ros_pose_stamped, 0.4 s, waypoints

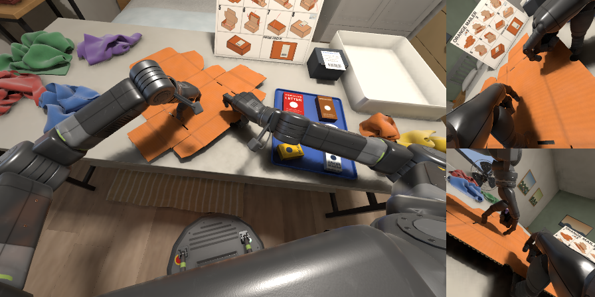R 497 -139 812, 47 27 -84, 73 42 54, 28, tips 16 17 107, 16 76 108, 6 44 74, -10 40 66, -21 39 60. L 542 -5 805, 9 10 -99, -75 67 0, 45, tips 13 -5 121, 15 -88 122, 6 -44 74, -10 -40 66, -21 -39 60. Base. Camera 144 -18 1245, 45 -14 -88, -22 -97 4
right_pose: {position: {x: 0.4972, y: -0.1395, z: 0.8119}, orientation: {x: 0.481, y: 0.829, z: 0.245, w: 0.144}}
right_gripper: {position: 0.0279}
right_thumb: {thumb_x: 0.0162, thumb_y: 0.0171, thumb_z: 0.1069}
right_index: {index_x: 0.0161, index_y: 0.0760, index_z: 0.1078}
right_middle: {middle_x: 0.0059, middle_y: 0.0439, middle_z: 0.0745}
right_ring: {ring_x: -0.0100, ring_y: 0.0401, ring_z: 0.0662}
right_little: {little_x: -0.0215, little_y: 0.0392, little_z: 0.0596}
left_pose: {position: {x: 0.5419, y: -0.0045, z: 0.8045}, orientation: {x: -0.407, y: 0.911, z: 0.027, w: 0.061}}
left_gripper: {position: 0.0454}
left_thumb: {thumb_x: 0.0130, thumb_y: -0.0053, thumb_z: 0.1209}
left_index: {index_x: 0.0147, index_y: -0.0877, index_z: 0.1221}
left_middle: {middle_x: 0.0061, middle_y: -0.0437, middle_z: 0.0744}
left_ring: {ring_x: -0.0101, ring_y: -0.0398, ring_z: 0.0657}
left_little: {little_x: -0.0215, little_y: -0.0391, little_z: 0.0597}
base: {forward: 0.0000, left: 0.0000, turn_left: 0.000}

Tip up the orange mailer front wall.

right_pose: {position: {x: 0.4965, y: -0.1393, z: 0.8125}, orientation: {x: 0.481, y: 0.829, z: 0.245, w: 0.144}}
right_gripper: {position: 0.0276}
right_thumb: {thumb_x: 0.0162, thumb_y: 0.0174, thumb_z: 0.1067}
right_index: {index_x: 0.0161, index_y: 0.0759, index_z: 0.1078}
right_middle: {middle_x: 0.0059, middle_y: 0.0434, middle_z: 0.0745}
right_ring: {ring_x: -0.0101, ring_y: 0.0402, ring_z: 0.0660}
right_little: {little_x: -0.0211, little_y: 0.0389, little_z: 0.0598}
left_pose: {position: {x: 0.5418, y: -0.0037, z: 0.7854}, orientation: {x: -0.408, y: 0.911, z: 0.027, w: 0.060}}
left_thumb: {thumb_x: 0.0121, thumb_y: -0.0054, thumb_z: 0.1219}
left_index: {index_x: 0.0146, index_y: -0.0879, index_z: 0.1221}
left_middle: {middle_x: 0.0061, middle_y: -0.0437, middle_z: 0.0749}
left_ring: {ring_x: -0.0101, ring_y: -0.0402, ring_z: 0.0653}
left_little: {little_x: -0.0207, little_y: -0.0390, little_z: 0.0592}
